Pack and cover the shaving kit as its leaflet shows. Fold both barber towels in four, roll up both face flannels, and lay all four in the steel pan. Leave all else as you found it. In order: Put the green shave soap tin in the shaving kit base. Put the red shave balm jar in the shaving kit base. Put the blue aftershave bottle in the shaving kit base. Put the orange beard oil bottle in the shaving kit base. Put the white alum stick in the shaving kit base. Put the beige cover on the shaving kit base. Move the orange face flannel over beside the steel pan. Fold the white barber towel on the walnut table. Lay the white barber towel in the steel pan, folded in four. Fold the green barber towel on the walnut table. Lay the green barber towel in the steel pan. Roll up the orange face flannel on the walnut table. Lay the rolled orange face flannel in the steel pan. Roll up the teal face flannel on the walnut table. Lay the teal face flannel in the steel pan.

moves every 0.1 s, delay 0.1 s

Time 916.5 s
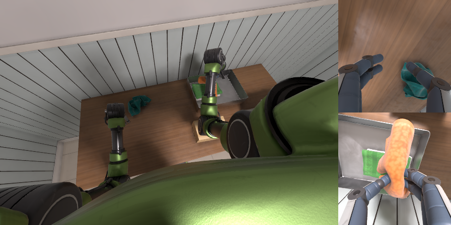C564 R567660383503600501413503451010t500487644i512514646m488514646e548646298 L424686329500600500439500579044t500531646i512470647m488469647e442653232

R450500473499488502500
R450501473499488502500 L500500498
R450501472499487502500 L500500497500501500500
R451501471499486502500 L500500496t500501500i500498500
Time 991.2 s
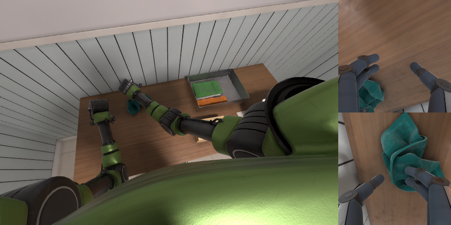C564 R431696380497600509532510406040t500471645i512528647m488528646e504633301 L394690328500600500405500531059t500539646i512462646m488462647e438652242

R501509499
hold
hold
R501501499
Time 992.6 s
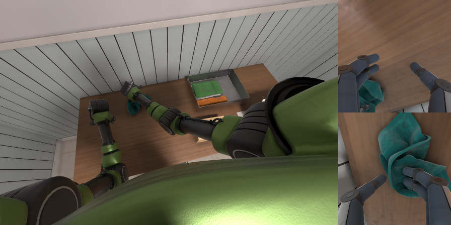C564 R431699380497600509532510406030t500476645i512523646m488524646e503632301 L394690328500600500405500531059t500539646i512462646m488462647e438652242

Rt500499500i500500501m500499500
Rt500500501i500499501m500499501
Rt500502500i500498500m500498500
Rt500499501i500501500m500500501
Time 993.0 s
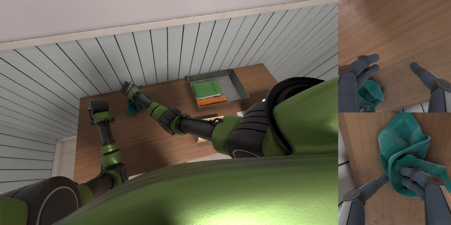C564 R431699380497600509532510406025t500478645i512521647m488521646e503632301 L394690328500600500405500531059t500539646i512462646m488462647e438652242

Ri500501500
Rt500498501i500501500
Rt500506498i500494498m500495498
Rt500513495i500489497m500490496
Rt500501500i500499500m500498499
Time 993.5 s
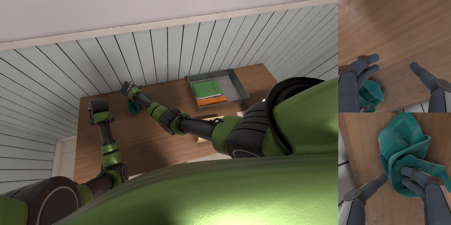C564 R431699380497600509532510406020t500481645i512518646m488519646e503632301 L394690328500600500405500531059t500539646i512462646m488462647e438652242

Rt500505499i500497499m500495499
Rt500510497i500493498m500491498
Rt500517492i500487495m500486495
Ri500488496m500487496
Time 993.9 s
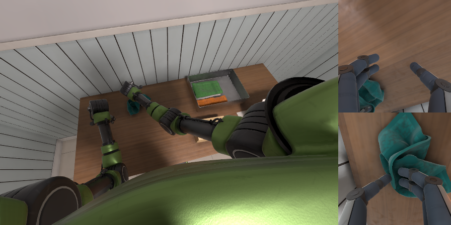C564 R431699380497600509532510406003t500491642i512512644m488511644e503632301 L394690328500600500405500531059t500539646i512462646m488462647e438652242

Rt500509496i500491497m500491497
hold
Rm500492497
Rt500510496i500492497m500491497
Ri500491497
hold
Rt500511495m500490496
Ri500490496
hold
Rm500489496
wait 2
R502497499t500512494i500490496m500489495
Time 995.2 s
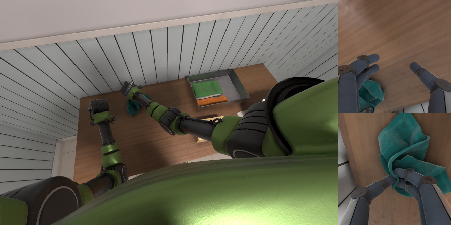C564 R431699380497600509532510406000t500494641i512507644m488507644e503632301 L394690328500600500405500531059t500539646i512462646m488462647e438652242

R503495499500501500500
R506490498500503500500
R509485497499505500500
R512481496498508500500
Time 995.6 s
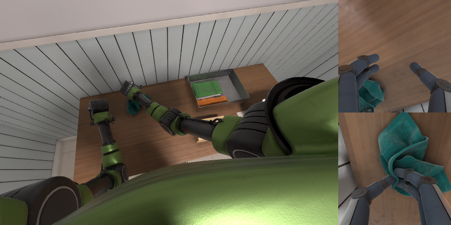C564 R433697380497600509530510405000t500494641i512507644m488507644e504633301 L394690328500600500405500531059t500539646i512462646m488462647e438652242

R516480495497511500500
R520481494496514500500
R522483494495516500500
R524487494494518500500
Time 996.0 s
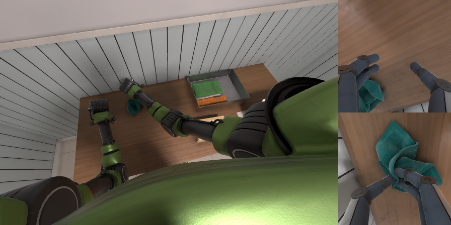C564 R438691378498600506517506402000t500494641i512507644m488507644e506635300 L394690328500600500405500531059t500539646i512462646m488462647e438652242

R525489494493519500500
R526490494493520500500
R526489494493520500500
R526490494493520500500
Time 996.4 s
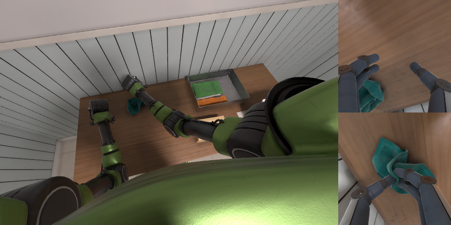C564 R445688376498600499496499400000t500494641i512507644m488507644e509636300 L394690328500600500405500531059t500539646i512462646m488462647e438652242

R526490494493520500500
R525492494493520500500
R525492493493521500500
R524495493493521501500
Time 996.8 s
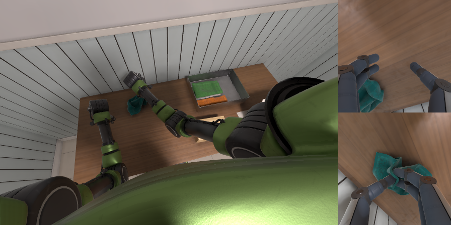C564 R453686374496600492474492404000t500494641i512507644m488507644e511637300 L394690328500600500405500531059t500539646i512462646m488462647e438652242

R522497492494521502500
R521499491495520502500
R521500490495520503500
R521501489495520503500
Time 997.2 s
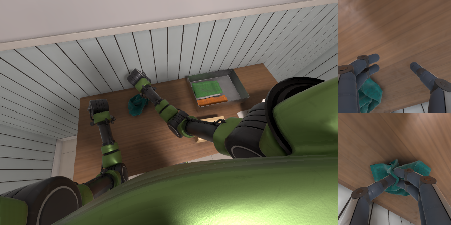C564 R459685372492599488454485412000t500494641i512507644m488507644e514639300 L394690328500600500405500531059t500539646i512462646m488462647e438652242

R520502489495521503500
R520502490496521503500
R520502490496521503500
R520502489496520504500
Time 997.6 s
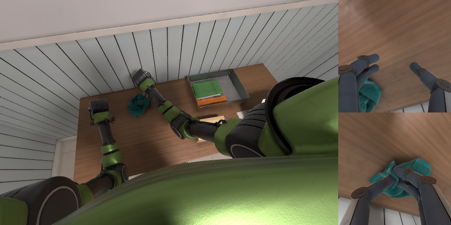C564 R465686369485598486436479426000t500494641i512507644m488507644e518641298 L394690328500600500405500531059t500539646i512462646m488462647e438652242

R520501489495520504500
R521502489495520504500
R520501490495520503500
R518502491496518503500
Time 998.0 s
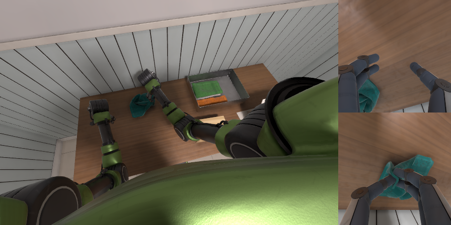C564 R471686365477596485423473443000t500495641i512507644m488507644e522643296 L394690328500600500405500531059t500539646i512462646m488462647e438652242

R515501492497516503500
R511501494498512502500
R508500495498508501500
hold
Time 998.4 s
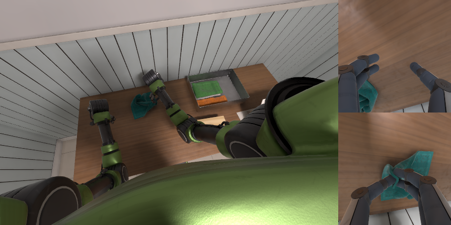C564 R475687364473595486416470455000t500495641i512507644m488507644e524645294 L394690328500600500405500531059t500539646i512462646m488462647e438652242

hold
hold
R501500499
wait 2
L502499500500501500500
L505500501500503500500t500499500i500501500m500501500
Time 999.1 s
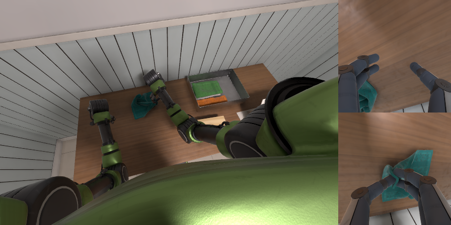C564 R475687363473595486415469457000t500495641i512507644m488507644e525645294 L394690328500600500405500531059t500539646i512462646m488462647e438652242

L511500503500506500500
L517501506500510500500
L524502509500514500500t500496500i500503500m500503500
L529503510500517500500t500497500
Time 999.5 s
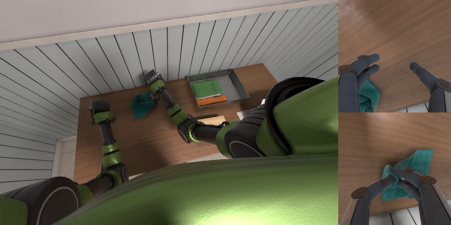C564 R475687363473595486415469457000t500495641i512507644m488507644e525645294 L397690329500600500407500536058t500538646i512463646m488463647e438652242

L532504511500519500500t500496500
L533504512500521500500t500498500i500502500m500502500
L534504512500521500500t500496500i500503500m500503500
L534504513500521500500t500499500
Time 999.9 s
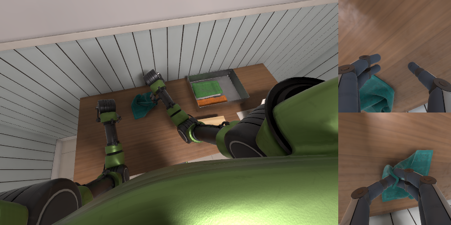C564 R475687363473595486415469457000t500495641i512507644m488507644e525645294 L407691333500600500417500556052t500534646i512466647m488466647e440653241

L534504513501521500500t500496500
L534504513501521500500t500499500i500501500m500501500
L534504512501521500500t500496499i500503500m500503500
L534504512500521500500t500499500
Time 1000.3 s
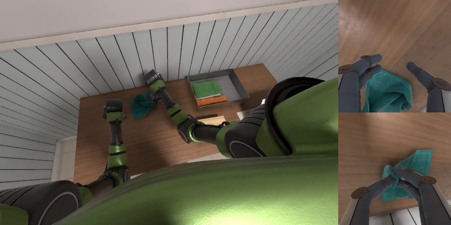C564 R475687363473595486415469457000t500495641i512507644m488507644e525645294 L418693338499600500432500573047t500532646i512468647m488468647e441653240

L534506512500521499500t500496499
L532509512500520499500t500500501i500502500m500502500
L530514512500518499500t500501500
L528519511501516500500t500500501
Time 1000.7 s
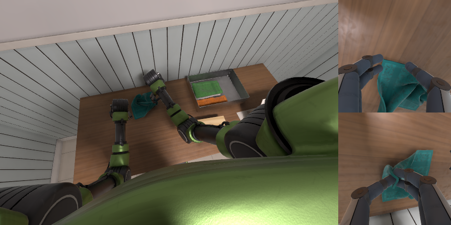C564 R475687363473595486415469457000t500495641i512507644m488507644e525645294 L428695342500600500450500586042t500529645i512470647m488470647e442652241

L524522509501513500500t500500499
L520522507501510500500t500499500
L514518505500507499500
L509512503
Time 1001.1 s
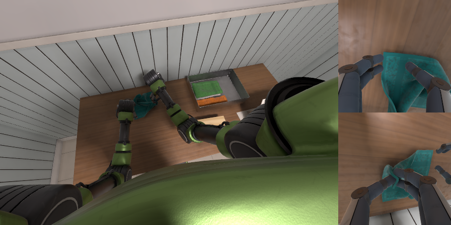C564 R475687363473595486415469457000t500495641i512507644m488507644e525645294 L435702345499600500462500593041t500529645i512471647m488471647e442652242

hold
L502502500
hold
L501500499
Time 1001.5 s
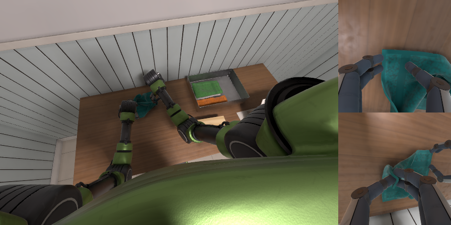C564 R475687363473595486415469457000t500495641i512507644m488507644e525645294 L437704345500600500465500594041t500529646i512471647m488471647e442652243

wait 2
L500500499
L500501499
L500504500
L500506500
L500508500
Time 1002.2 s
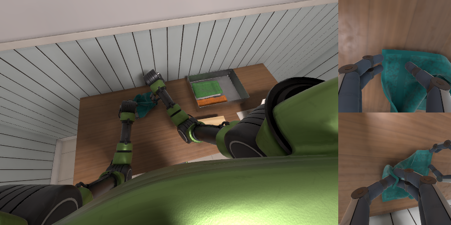C564 R475687363473595486415469457000t500495641i512507644m488507644e525645294 L437705345500600500465501594041t500529646i512471647m488471647e442652243

L500509500
L500509500
L500509499
L500506499
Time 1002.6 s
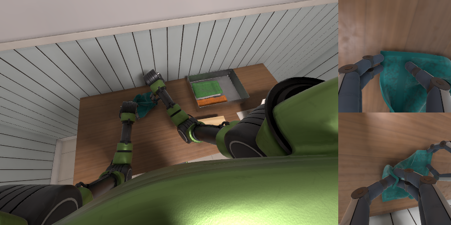C564 R475687363473595486415469457000t500495641i512507644m488507644e525645294 L437708346500600499465501594041t500529646i512471647m488471647e442652243

L500504499t500501500
L500503499t500501500
Lm500501500
hold
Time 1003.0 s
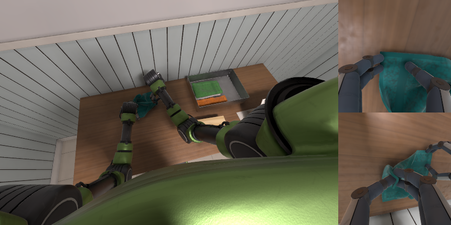C564 R475687364473595486415469457000t500495641i512507644m488507644e525645295 L436709346500600500465500594041t500529645i512471647m488471647e442652243

Li500501500
L500503499t500502500
hold
Lt500501500
Lt500492499i500506499m500506499
Lt500484496i500512497m500513497
Lt500478493i500517496m500517496
Lt500484495i500513497
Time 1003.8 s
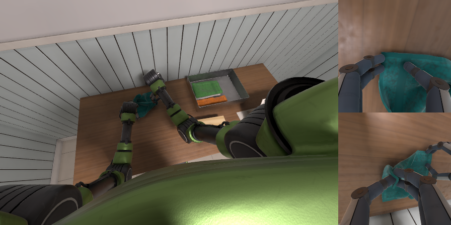C564 R475687364473595486415469457000t500495641i512507644m488507644e525645295 L436709346500600500465500594031t500523644i512475646m488475646e442652243

Lt500495499i500506499m500506499
Lt500502502i500501501m500501501
Lt500506503i500497502m500497502
L501500499t500511504i500492503m500492503
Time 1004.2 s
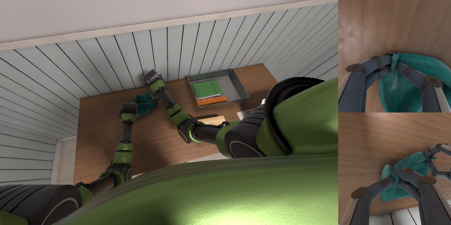C564 R475687363473595486415469457000t500495641i512507644m488507644e525645294 L436710346500600500465501594006t500510640i512487643m488487643e442652243

Lt500514504i500489503m500489503
Lt500513504i500489503m500489503
Lt500511502i500490502m500490502
Lt500509502i500492502m500492502
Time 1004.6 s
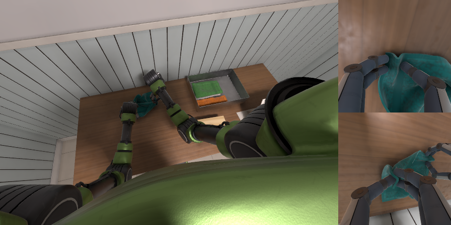C564 R475687363473595486415469457000t500495641i512507644m488507644e525645294 L436709346500600500465500594027t500522645i512478646m488479646e442652243

Lm500493501
Lt500503501i500497501m500497501
Lt500492498i500506499m500506499
Lt500483495i500513497m500514497
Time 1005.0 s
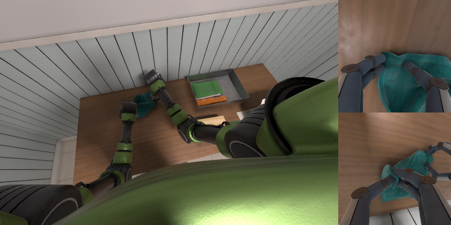C564 R475687364473595486415469457000t500495641i512507644m488507644e525645295 L436709346500600500465500594036t500527646i512475647m488474647e442652243

Lt500477492i500517495m500518495
Lt500482493i500515495m500515495
Lt500491497i500509498m500509498
Lt500499502i500503501m500503501
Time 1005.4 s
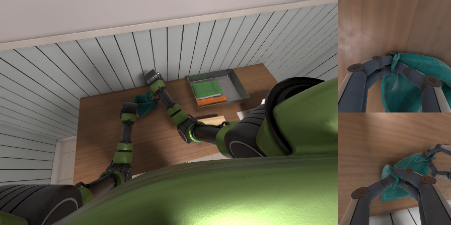C564 R475687363473595486415469457000t500495641i512507644m488507644e525645294 L437710346500600500465501594003t500508640i512489643m488489643e442652243

Lt500500502i500501501m500501501
Lt500504503i500497502m500497502
L500501499t500508503i500495502m500495502
Lt500509503i500494502m500494502
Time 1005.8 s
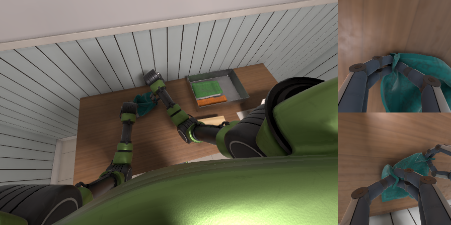C564 R475687363473595486415469457000t500495641i512507644m488507644e525645294 L437709346500600500465500594005t500510642i512488644m488489644e442652243

Lt500506503i500496502m500496502
Lt500503502
Lt500495499i500503500m500503500
Lt500488495i500509497m500509497
Lt500482492i500514495m500514495
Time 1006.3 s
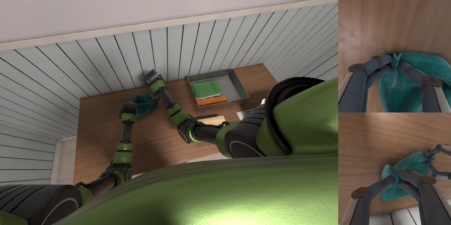C564 R475687363473595486415469457000t500495641i512507644m488507644e525645295 L436709346500600500465500594012t500515644i512486646m488486646e442652243

Lt500485493i500513495m500513495
hold
Lt500487494i500511496m500511496
hold
hold
hold
L500502499t500486493m500511495
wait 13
R501498499501500500500 L500499499501501501500
R502496499502500501500 L500495500
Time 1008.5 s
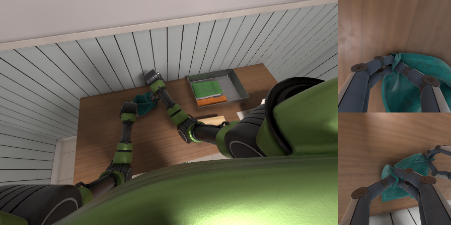C564 R475687363473595486415469457000t500495641i512507644m488507644e525645295 L436709346500600500465500594001t500509642i512491644m488491644e442652243

R504492499505500502500 L500486501503501501500
R507487498508500503500 L499475502504501501500
R509480497511500503500 L499463503506502502500
R510474497513500504500 L498455503507503503500
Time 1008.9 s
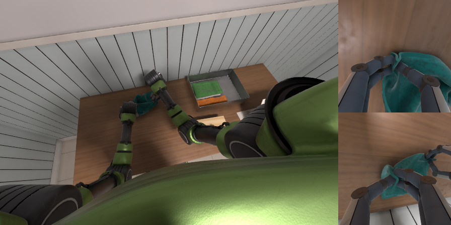C564 R476685363471595490416470456000t500495641i512507644m488507644e526646292 L436706346500600502466498594001t500509642i512491644m488491644e442652242

R509469499514500504500 L498450504508503503500
R507465501514500504500 L497448504508503503500
R505462502513500504500 L497447505509503503500
R503459503513500504500 L497447505509502503500m500511496
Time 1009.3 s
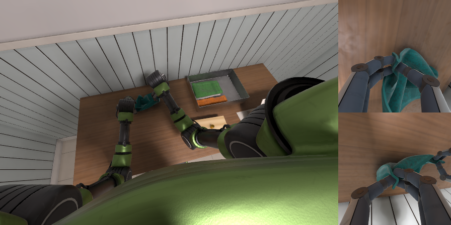C564 R479675364467594505417473451000t500495641i512507644m488507645e530649287 L435690348497599511469488594000t500509642i512491644m488491644e442653240

R503458503512500504500 L498447505511502504500
R502457503512500504500 L498446504512501504500i500511496
R502457502512500504500 L498446503514501505500
R502456503513500504500 L498446502515500504500
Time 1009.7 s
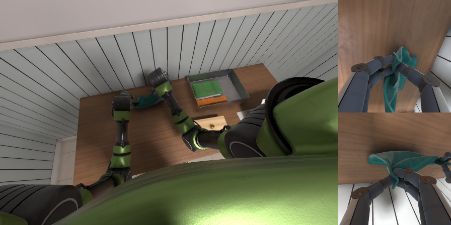C564 R479662365463591518418477447000t500495641i512507644m488507645e531649285 L434673350493597523472476593000t500509643i512491644m488492644e442653240

R502456503513500504500 L498447502515500505500t500485493
R501457503513500504500i500490495 L498447503515500505500
R501457503512500504500 L499447503515500505500
R500457504512500504500 L499447504515500505500i500511495m500511495
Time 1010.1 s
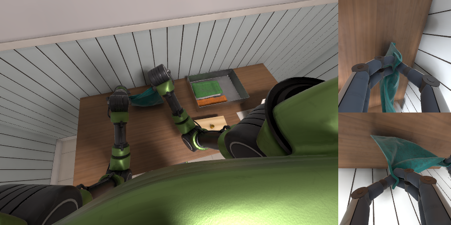C564 R480650367459587529419480445000t500495641i512507644m488507645e530649286 L434658352489592536473462588000t500509643i512492644m488492644e442653239

R500457504513500504500 L499447504516500505500
R499457504513500504500 L498447504516500505500
R499457504513500504500 L498447504516500505500
R499457504513500504500 L498447505516500505500
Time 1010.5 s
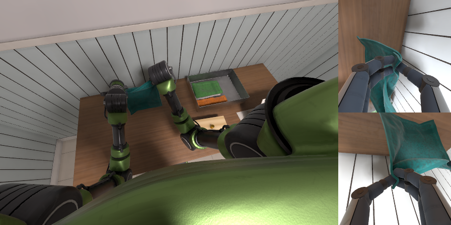C564 R479637369456580540420484442000t500495641i512507644m488507645e528648287 L433642354484585551475447581000t500510643i512492644m488492644e443653239

R499458504513500504500 L498448505516500505500
R499459504512500504500 L498449505516500504500i500511496
R499462504511500504500 L498454505514500504500
R500466503510500503500 L498460504512500504500
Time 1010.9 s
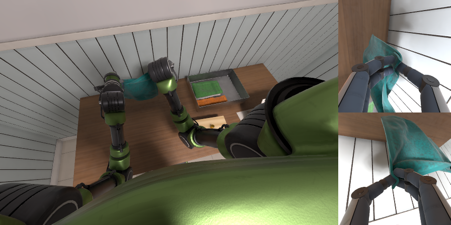C564 R479623371453572550420489441000t500495641i512507644m488507645e526647289 L432625356480574565478433571000t500510643i512492644m488493644e443652242

R500475502508500502500 L499470503509500503500t500484492
R500484501 L500480501507500502500
R500491500503500501500 L500489500
hold
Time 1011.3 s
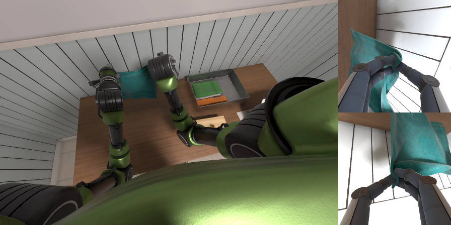C564 R479614372451566557421493440000t500495641i512507644m488507645e524646291 L432614357478565573481424562000t500510643i512492644m488493644e443652245

hold
hold
hold
L501499499
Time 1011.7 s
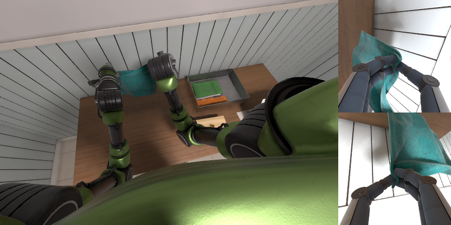C564 R479613372451565557421493440000t500495641i512507644m488507645e524646291 L431614358478564573481423561000t500510643i512492644m488493644e443652245

hold
hold
hold
hold
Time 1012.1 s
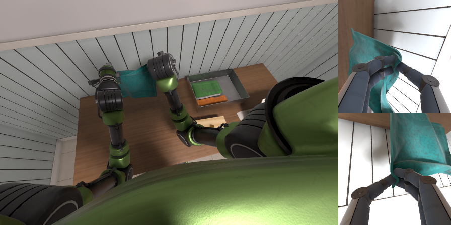C564 R479613372451565557421493440000t500495641i512507644m488507645e524646291 L431614358478564573481423561000t500510643i512492644m488493644e443652245

hold
hold
hold
hold
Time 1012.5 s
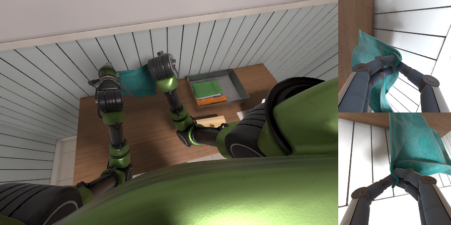C564 R479613372451565557421493440000t500495641i512507644m488507645e524646291 L432613358478564573481423561000t500510643i512492644m488493644e443652245

hold
hold
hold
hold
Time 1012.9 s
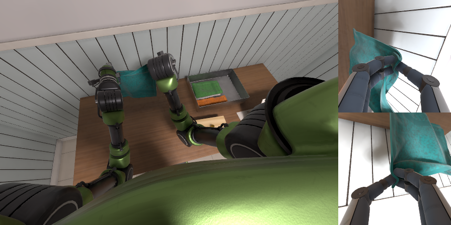C564 R479613372451565557421493440000t500495641i512507644m488507645e524646291 L432613358478564573481423561000t500510643i512492644m488493644e443652245

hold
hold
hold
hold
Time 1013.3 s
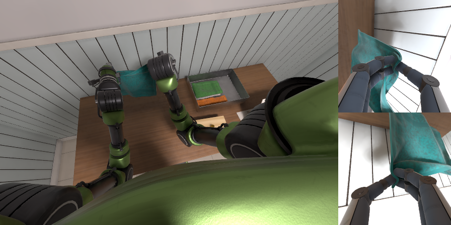C564 R479613372451565557421493440000t500495641i512507644m488507645e524646291 L432614358478564573481423561000t500510643i512492644m488493644e443652245

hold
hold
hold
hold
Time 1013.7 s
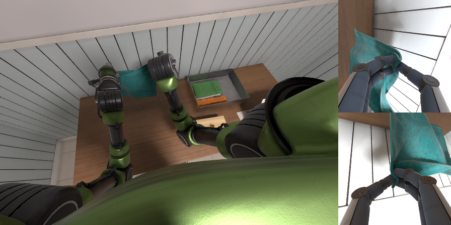C564 R479613372451565557421493440000t500495641i512507644m488507645e524646291 L432614358478564573481423561000t500510643i512492644m488493644e443652245

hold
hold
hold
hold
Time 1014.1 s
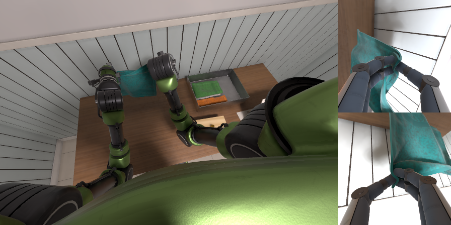C564 R479613372451565557421493440000t500495641i512507644m488507645e524646291 L432614358478564573481423561000t500510643i512492644m488493644e443652245

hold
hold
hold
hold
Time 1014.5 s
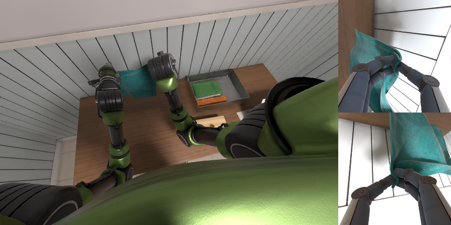C564 R479613372451565557421493440000t500495641i512507644m488507645e524646291 L432614358478564573481423561000t500510643i512492644m488493644e443652245

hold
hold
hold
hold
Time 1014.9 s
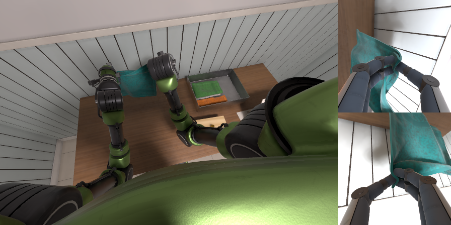C564 R479613372451565557421493440000t500495641i512507644m488507645e524646291 L432614358478564573481423561000t500510643i512492644m488493644e443652245

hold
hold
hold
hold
